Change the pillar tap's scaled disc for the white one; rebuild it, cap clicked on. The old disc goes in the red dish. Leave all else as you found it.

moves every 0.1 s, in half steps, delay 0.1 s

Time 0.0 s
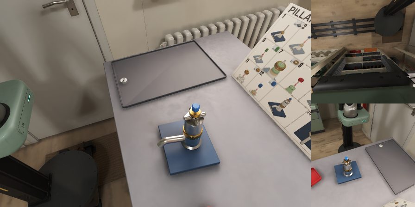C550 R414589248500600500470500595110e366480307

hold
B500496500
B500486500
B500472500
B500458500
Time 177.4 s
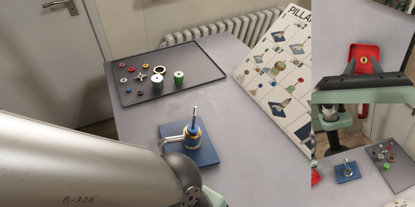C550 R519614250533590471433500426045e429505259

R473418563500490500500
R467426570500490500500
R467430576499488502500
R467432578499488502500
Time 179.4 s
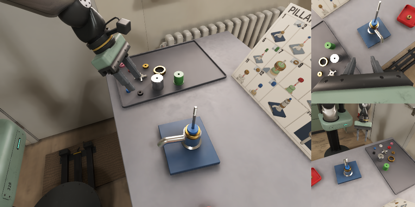C550 R476592347543590490478500402045e408488291

R459542592502486501500
R459544592502486501500
R459544592500484500500
R459542592500484500500
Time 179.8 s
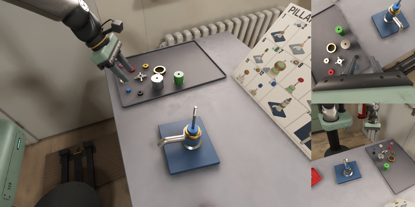C550 R466601368544590495489500401045e414494303

R459542592500486500500
R459544590500486500500e524544559
R464552581502488501500
R470558568502490501500
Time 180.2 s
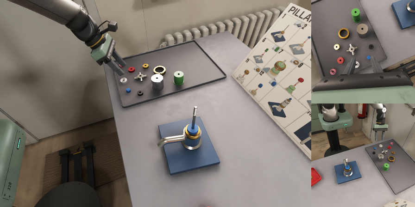C550 R458612387544590499499500400045e419504317

R481560542500492500500
R493558517
R499542502
R498526499
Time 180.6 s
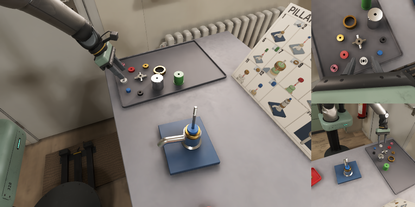C550 R455623393544590501503500400045e421511324

R498512499
hold
hold
hold
R500508500
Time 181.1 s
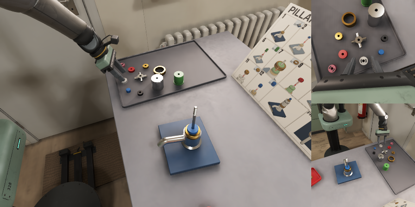C550 R455625393544590501503500400045e421512325

R500518500
R502524501
R502522501
R500516500
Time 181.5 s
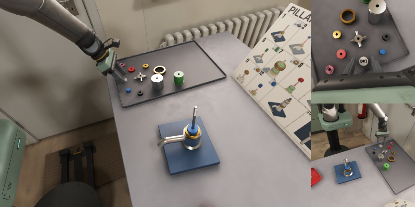C550 R455629393544590501503500400045e422514327

R500510500
R500506500
hold
hold
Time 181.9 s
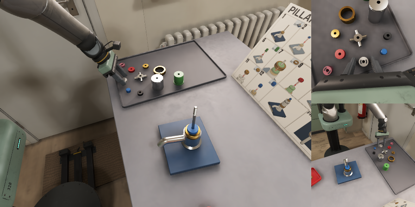C550 R455631393544590501503500400045e423515328

R500500500500500500460
R500500500500500500460
R500500500500500500460
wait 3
R498486499
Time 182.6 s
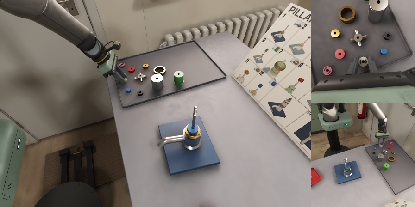C550 R455631393544590501503500400028e423515328

R500470500
R501444498
R506422495
R516418480500504500500
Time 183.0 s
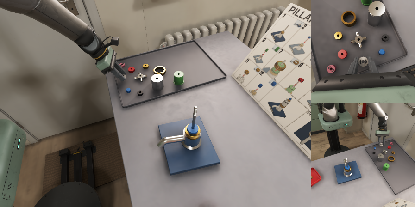C550 R455622393544590501503500400028e420509323

R532426461500510500500e492462448
R546440443500512500500
R556452429500514500500
R559460426500516500500
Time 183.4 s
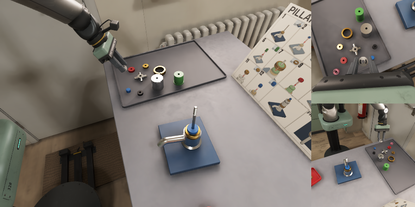C550 R463607383544590498495500400028e418501311

R561460426500516500500
R561458426500516500500
R560458424498516499500
R560460424498516499500
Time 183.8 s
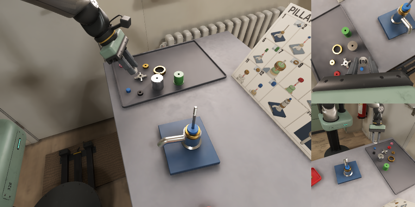C550 R477598366543590493483500401028e417496301

R559460426500516500500
R561460426500516500500
R561458426500516500500e505494462
R560460424500516500500e507498462
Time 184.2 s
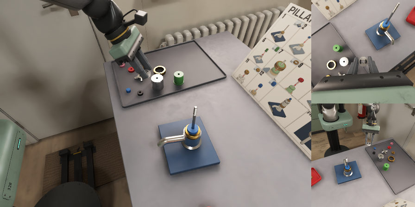C550 R490589350542590488472500404028e417494292

R560464424500516500500
R562464424498516499500
R562464424498516499500
R562470422500516500500
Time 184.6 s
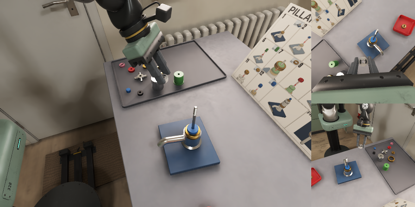C550 R503580333540590482460500408028e418494286

R560476422500516500500
R556492429500516500500
R546508443501514498500
R530526463
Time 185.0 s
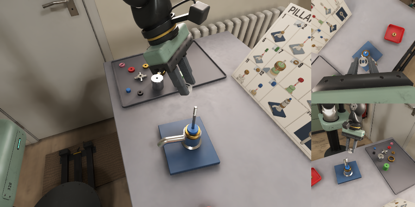C550 R516577317537590478449500414028e423497281

R513534483498502499500
R504526495
R502514499
hold
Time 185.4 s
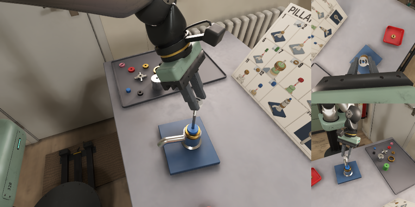C550 R519582313537590476447499415028e425499281

hold
hold
R498506499
R498514499
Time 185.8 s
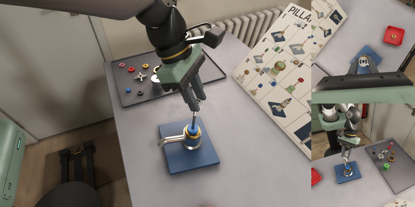C550 R519583313537590476447499415028e425499281

R500518500
R500520500
R500532500
R500546500
